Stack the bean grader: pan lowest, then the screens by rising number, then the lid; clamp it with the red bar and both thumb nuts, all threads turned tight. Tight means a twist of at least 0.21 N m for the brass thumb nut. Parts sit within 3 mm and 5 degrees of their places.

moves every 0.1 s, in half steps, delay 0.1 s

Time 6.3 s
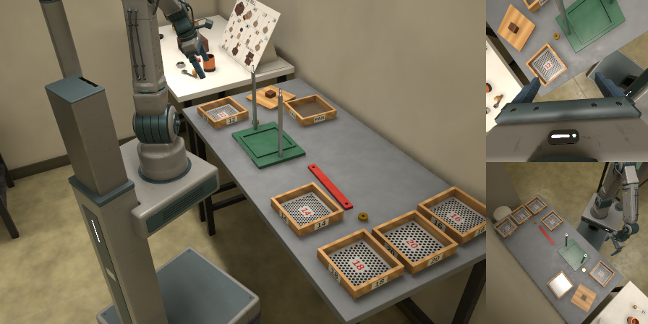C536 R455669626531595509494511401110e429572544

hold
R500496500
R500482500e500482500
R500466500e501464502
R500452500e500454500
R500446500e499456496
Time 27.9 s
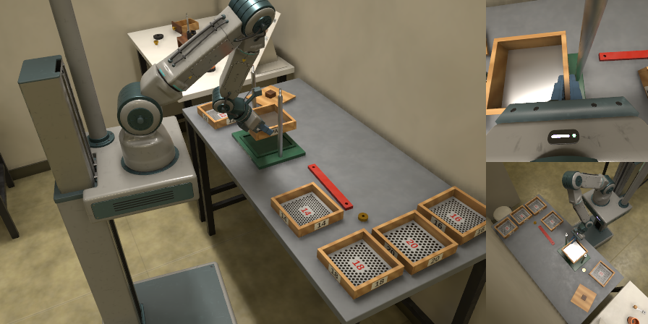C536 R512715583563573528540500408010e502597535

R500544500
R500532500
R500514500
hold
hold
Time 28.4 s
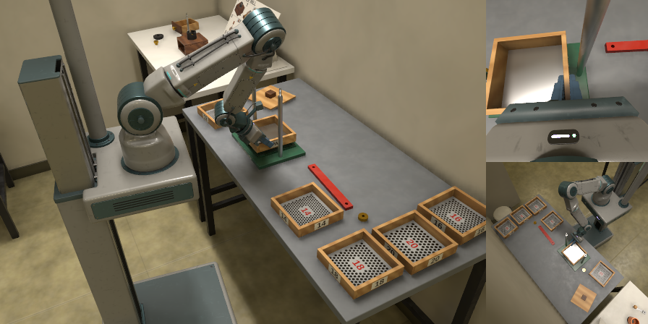C536 R512724583563573528540500408010e506605537

hold
hold
R500502500
R500506500502502499500
R500510500
R500510500
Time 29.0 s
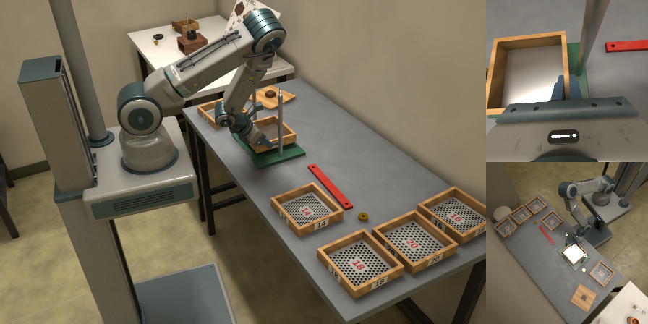C536 R512725583563573527539500408010e507606537

R500510500
R500510500
R500510500
R500510500
R499510498
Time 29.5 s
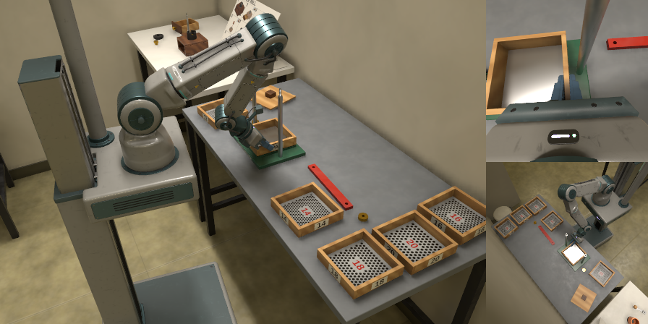C536 R512729583563573528539501408010e508610537

R500498500502500499500
hold
R500498500
hold
hold
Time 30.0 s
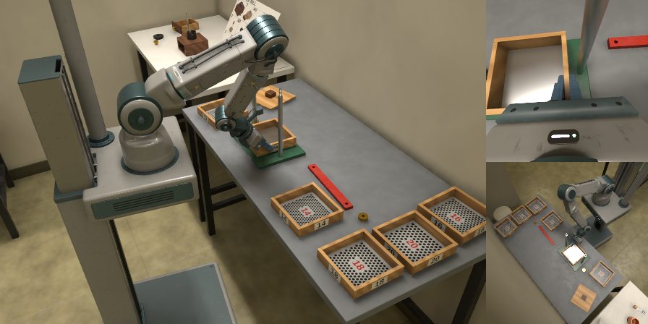C536 R512728583563573528539501408010e508610537

hold
R500498500500500500518
R499500498
hold
hold
R500500500
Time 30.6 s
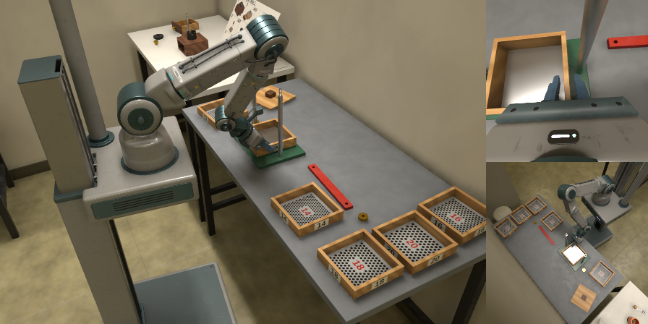C536 R512729583563573528539501408028e508610537

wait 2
R500472500
R499446502
R489436514
R478446530500498500500
R460456556499496498500
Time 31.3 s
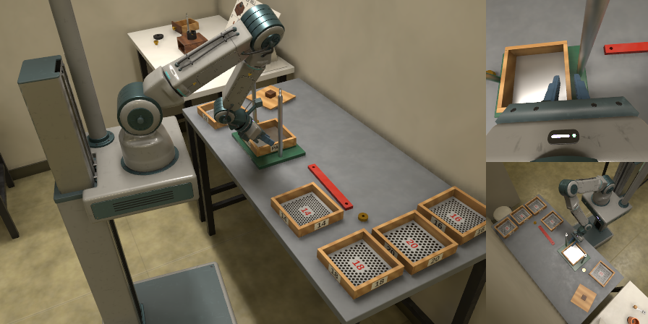C536 R510718585563573528540501408028e503598537

R445464575499496498500
R436472586499494498500
R437478588
R437482588502496499500
R435486589502496499500
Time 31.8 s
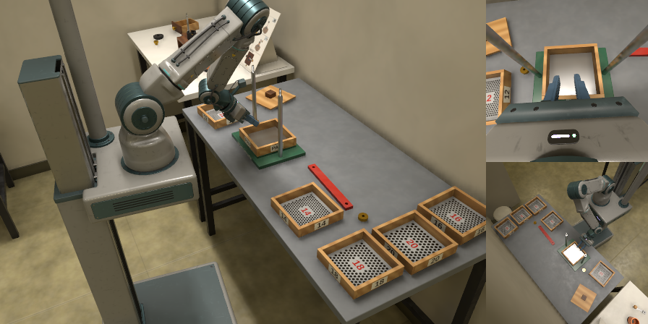C536 R496710605563572530543500410028e493596554

R435492589501496498500
R437496590501496498500
R437498590501496498500
R440498591501496498500
R440504591501496498500
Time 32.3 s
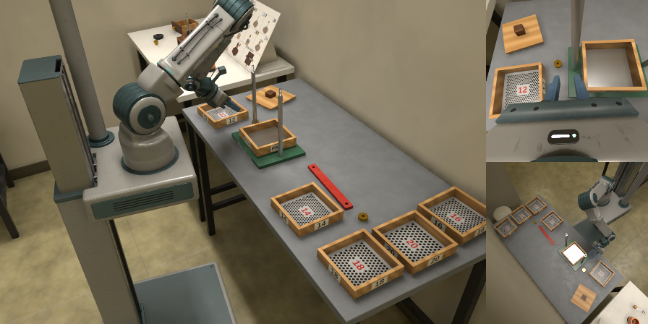C536 R478709629563570533546500411028e483601572

R440506591
R440508591501498498500
R442512593503496497500
R444516592503496497500
R446520590
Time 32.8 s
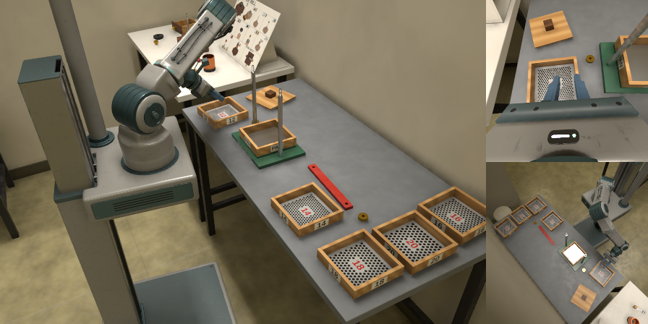C536 R461712656564568536549500413028e470612588

R450524584501498498500
R455528574501496498500
R467536556
R478542538502498499500
R489542520
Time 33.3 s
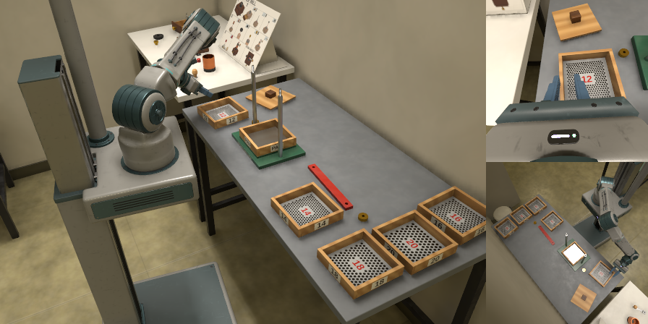C536 R451719672564567537550500413028e457625599

R497536505
R500522500
hold
hold
hold
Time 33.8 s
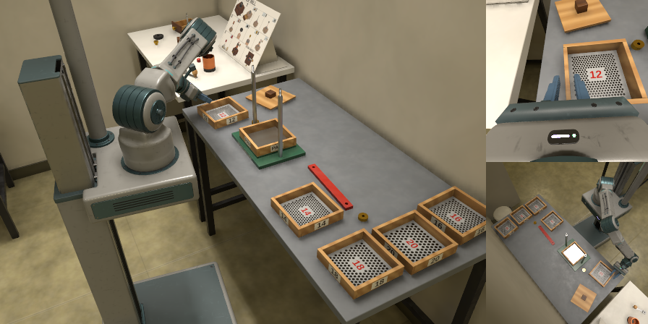C536 R450725674564567538550500414028e456629600

hold
R502500499
R502504499
R502508501
R502510501
R500512500
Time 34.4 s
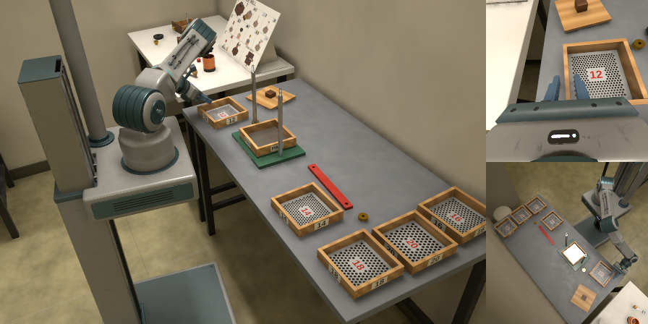C536 R451727674564567538550500414028e456630600

R499512498
R499512498
R500512500
R500512500
R500510500
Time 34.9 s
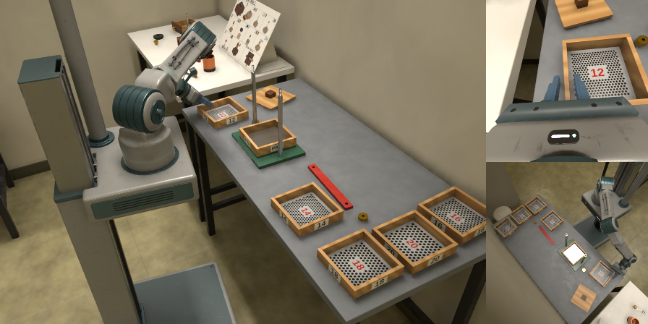C536 R451730674564567538550500414028e456633601

R500510500
R500512500
R500512500
R499512498
R499508498
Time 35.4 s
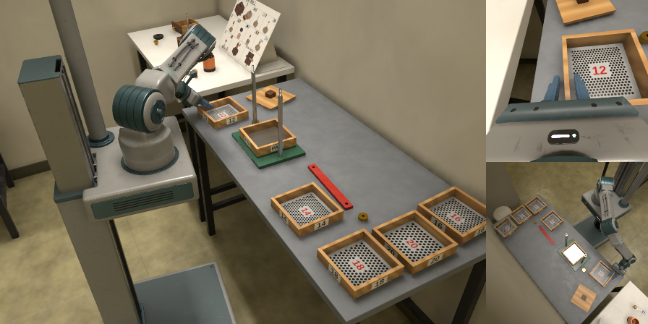C536 R451733674564567538550500414028e455635601

hold
hold
R500500500502500499472
hold
hold
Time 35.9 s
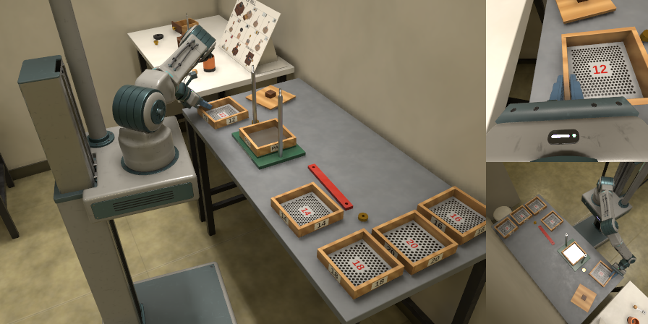C536 R451734674564567538550501414009e455635601

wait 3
R500476500
R501452498
R500432494
R497430482e516448485
R492436459498502499500
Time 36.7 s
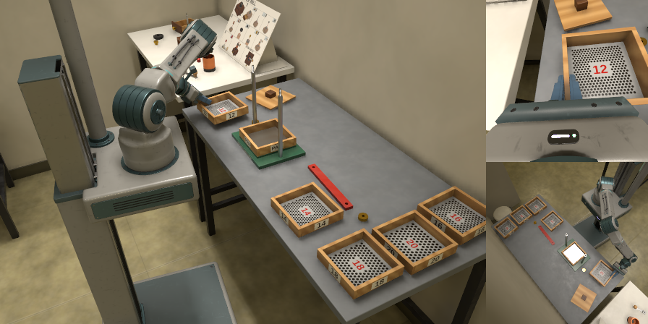C536 R450724673564567538550502414009e458626599

R491446428498506499500
R495456407500508500500
R505466400500508500500
R524478399498508499500
R541486400498510499500
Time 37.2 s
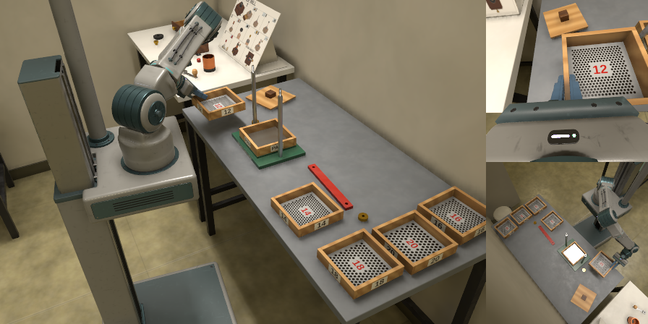C536 R450712652565567535546502411009e464612591

R550494401498510501500e545472461
R552498401498508501500e548476458
R547500398498510501500
R538502399498510501500
R534504404498510501500
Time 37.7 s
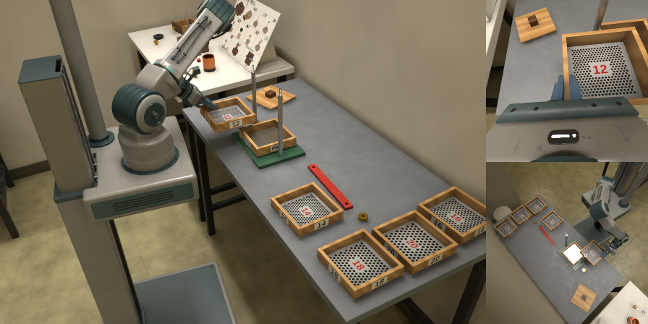C536 R462711626567568529539501408009e476604581

R537506414498508501500
R551504439498506501500
R567500465
R582494494499498498500
R588492515499494496500
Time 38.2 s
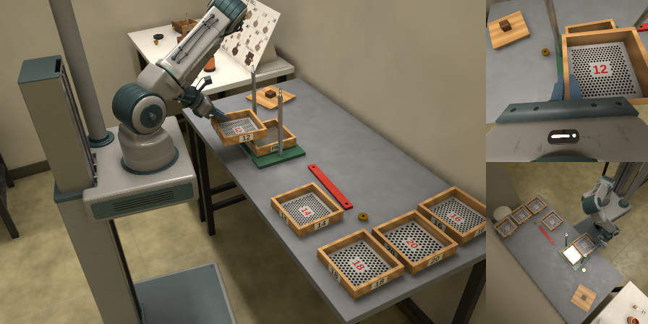C536 R476712610568569526534501406009e485600570

R585494525500494494500
R573498526501494496500e525502472
R556508521501496496500e522512483
R542518515
R521524508499498498500
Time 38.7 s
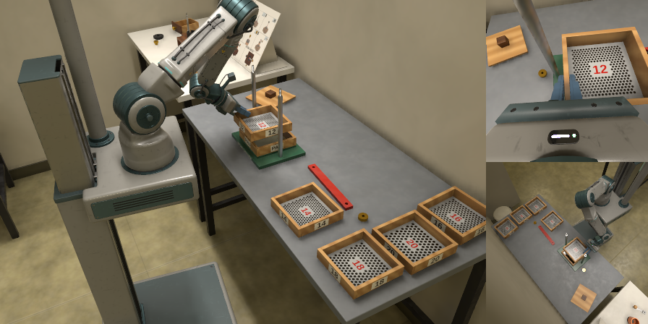C536 R495712616568567530539501408009e491601564

R507524504
R499514498
hold
hold
R500500500
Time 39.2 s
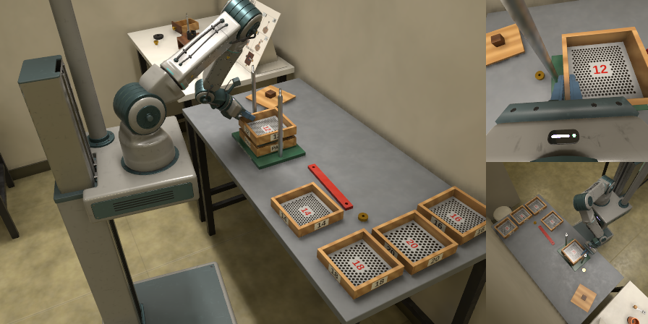C536 R497716617568567530540501408009e492604564

hold
R500504500499500498500
R501506502
R501510502
R501510502
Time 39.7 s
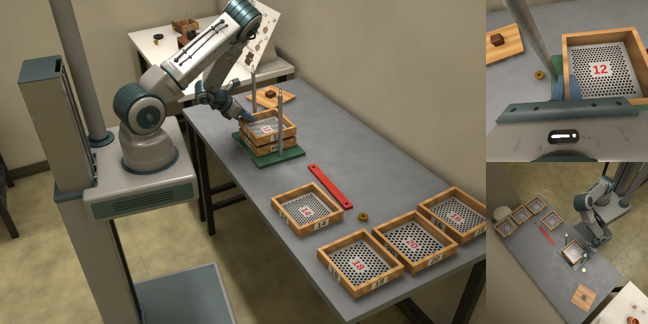C536 R497717617569566530540501408009e492606565

R500510500
R500510500
R500510500
R499510498
R500498500
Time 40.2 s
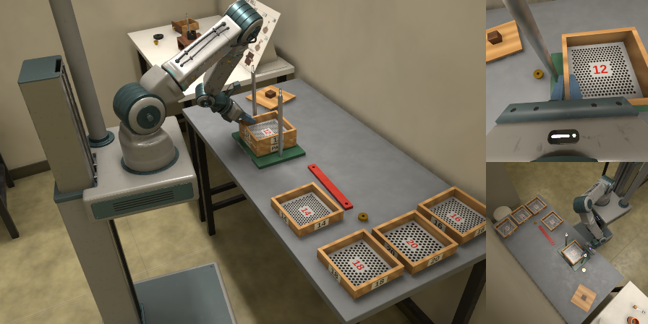C536 R497720618569566530540500408009e492608566

R499498498
hold
hold
hold
hold
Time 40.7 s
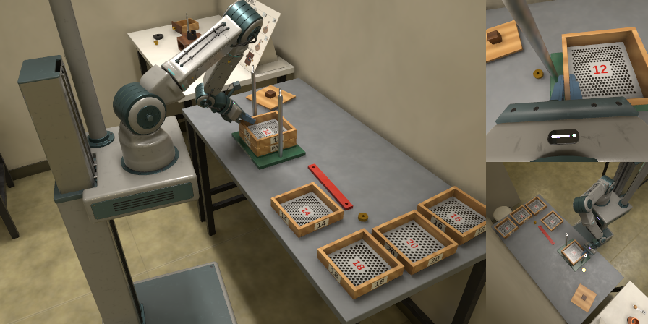C536 R497720617569566530540501408009e492608566

R500500500499500498518
R500500500500500500500
hold
hold
hold
hold
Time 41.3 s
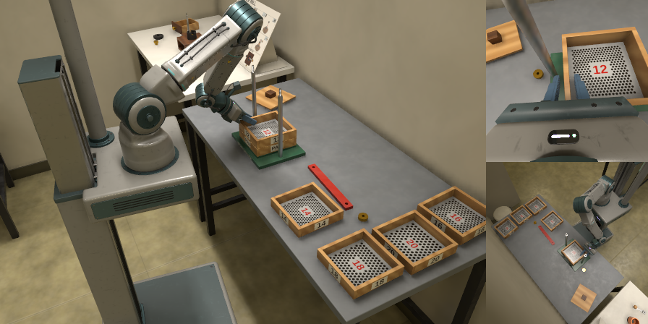C536 R497720617569566530540501408027e492608566

R500470500
R499442496
R501434481
R507448460498498501500
R512464429
R519478402499496502500
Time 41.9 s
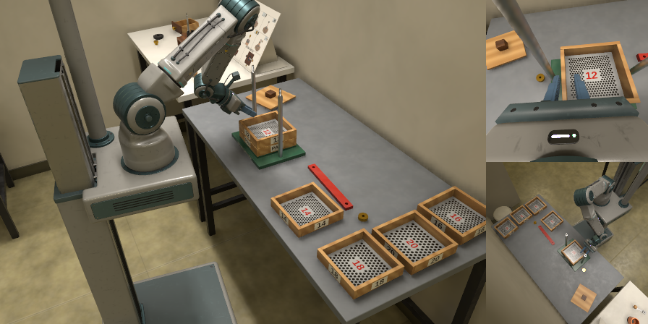C536 R498707612568567530541500409027e491594556

R528494391499496504500
R537504393499498504500
R544514397497498505500
R551520399495498506500
R555522400498498507500
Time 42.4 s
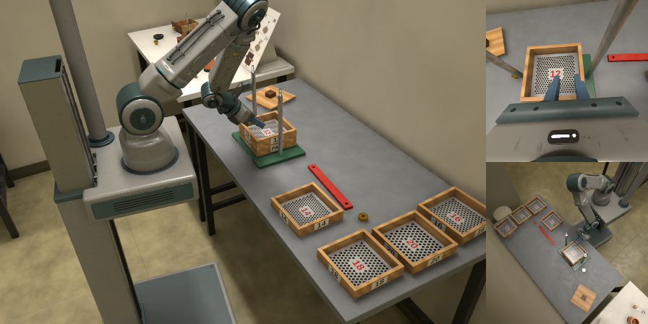C536 R507708584565570531543500410027e497588534

R556522402498498507500
R554518402497498505500
R552514401
R548510396499500502500
R540506392e488492405
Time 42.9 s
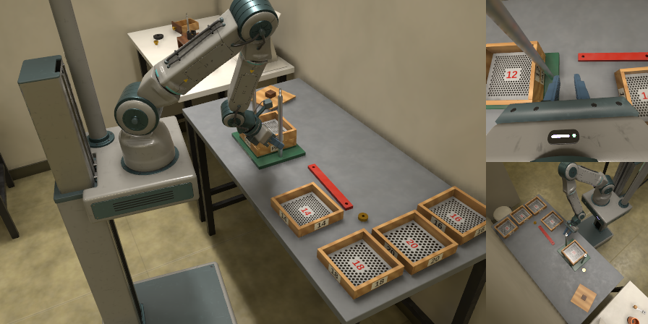C536 R521712558561573531544500410027e500588508

R523506389e484496407
R504510390e483504403
R492514396e482512405
R482518407e485518415
R481530429e496530430
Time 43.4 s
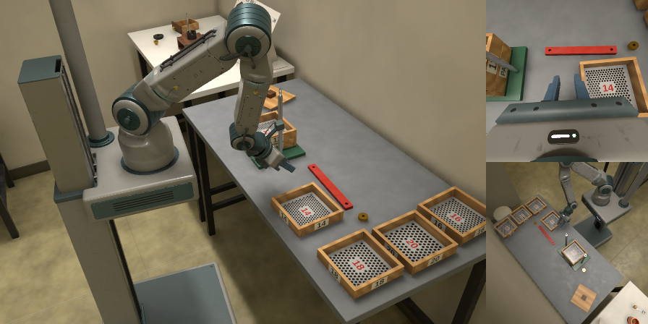C536 R524715530561573530544500410027e496589483

R485538450500498500500e505542448
R494542475
R499540490
R500526500
hold
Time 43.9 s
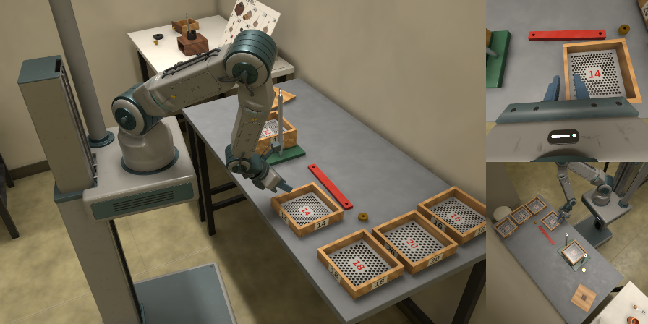C536 R522725521561573531545501411027e499599475

hold
hold
hold
R501504502
R501508502
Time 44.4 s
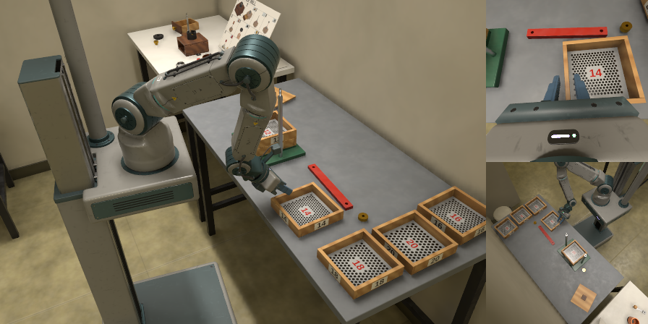C536 R522725521561573531545500411027e499600475

R501512502
R500512500
R500512500
R500512500
R500512500
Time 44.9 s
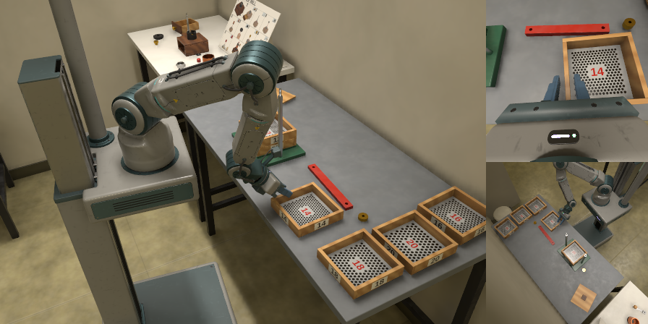C536 R522729521561573531545500411027e501603475

R500512500
R500510500
R500510500
R500512500
R500512500
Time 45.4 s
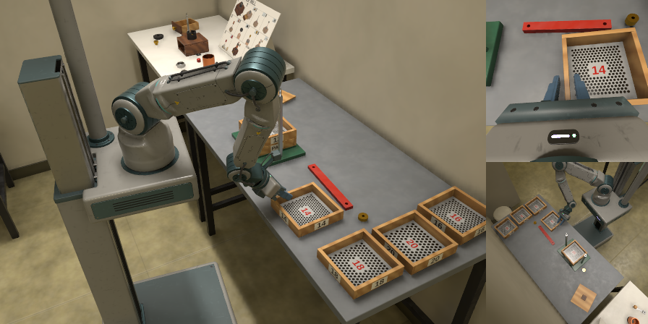C536 R522732521561573531545500411027e502607474

R500512500
R500508500
R500504500
hold
hold
R500500500500502500472
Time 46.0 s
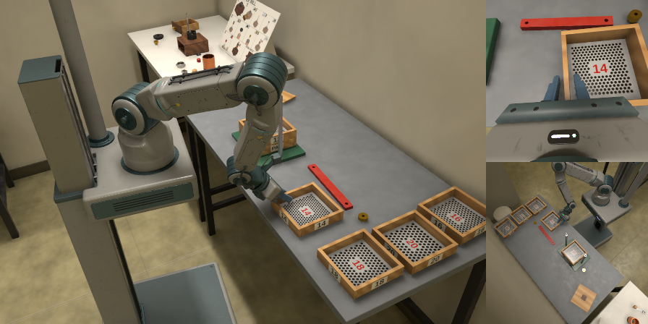C536 R522733521561573531545500411027e503609474

hold
hold
hold
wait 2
R500476500e492470507
R501448502e477440513
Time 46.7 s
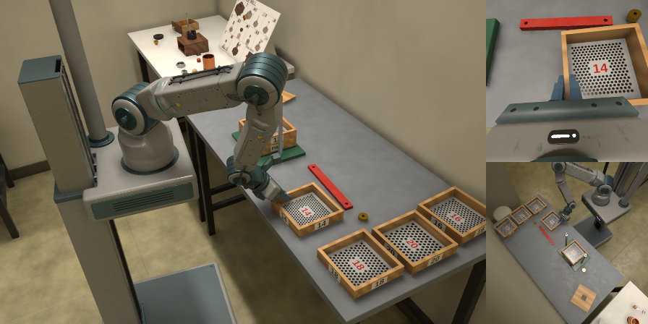C536 R522733521561573531544501410009e503607474

R504426505499502502500e464410527
R509420510496508507500
R521426521491516513500
R526436532489522520500e454404583
R520444544490522522500e454418589
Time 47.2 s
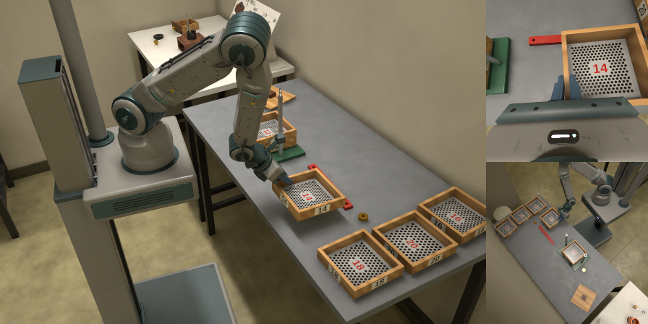C536 R525715524557579523536501407009e492582488

R501448552492520521500e451426602
R475454568493514519500e449436614
R453458579494510516500e442444613
R437466582496506514500e439454604
R429470578497504511500e438464592
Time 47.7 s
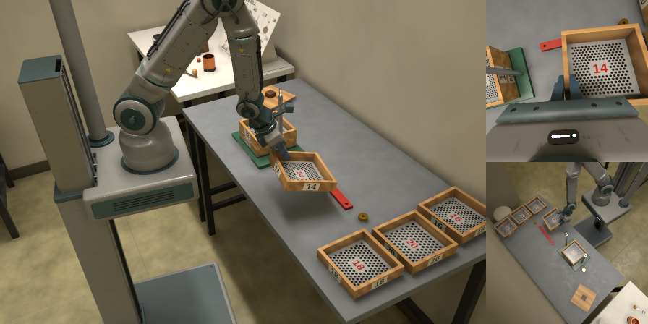C536 R519703541543590511522501402009e477565516

R425476577497500511500e437470582
R423478576497498509500e434474572
R421482576498498507500e436480565
R420482574497496505500
R423486576499494504500
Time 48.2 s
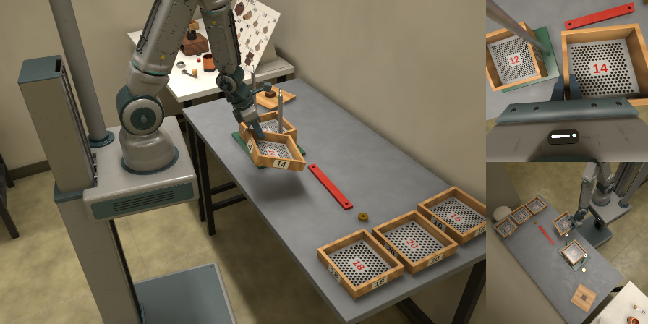C536 R499697561535593509522501402009e460559534

R423488577499494502500
R426492579499492498500
R426498581502490493500
R432506581504486486500
R441514581506482479500
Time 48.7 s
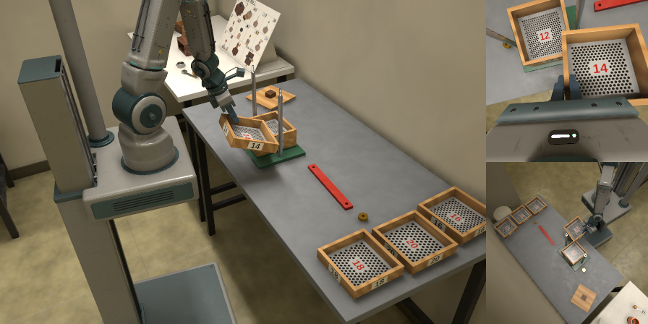C536 R479695582536592512529501404009e452559546

R457520578507480475500
R476522574511482474500
R507518571511486476500
R533514569512490478500
R563506563509498481500
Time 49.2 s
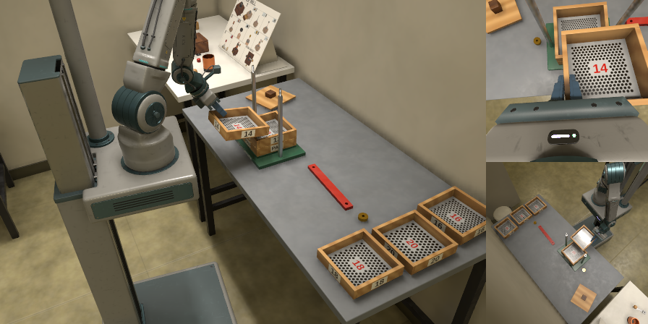C536 R473700602552581526543501410009e456570564

R581502555504504486500
R586500543503506491500
R577502535502506493500
R562510525502504493500
R545520518501504496500
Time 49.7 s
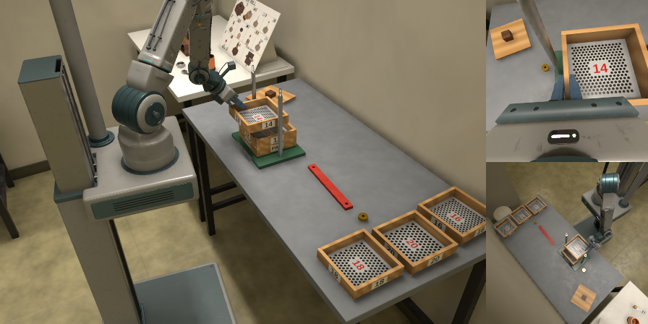C536 R492702615561574527541501409009e463577567

R524526510
R509524502
R501514498
R499506498499500498500
hold
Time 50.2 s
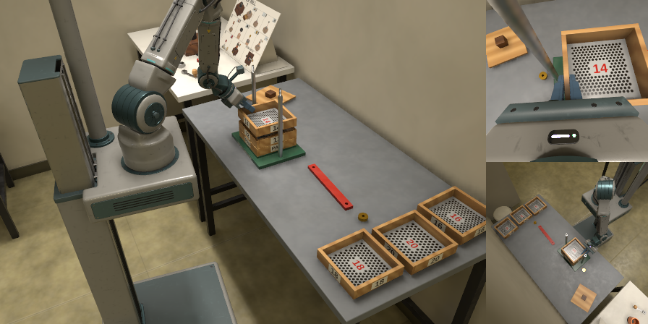C536 R497707617562574527539501408009e466582570

hold
hold
R500502500499500498500
R501506502
R501510502
